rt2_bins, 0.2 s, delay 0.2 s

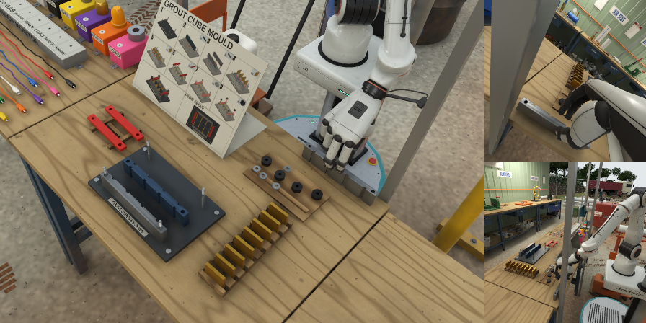R 459 283 80, 4 -1 -100, 100 0 4, 28, tips 21 42 176, 34 91 178, 9 91 177, -14 57 94, -31 55 85. Base. Camera 1273 583 1011, -50 -40 -77, -68 73 7

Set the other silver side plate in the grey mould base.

0 128 128 128 128 128 128 203 128 128 128 128 128 128 128 128 128 128 128 128 128 128 128 128 128 128
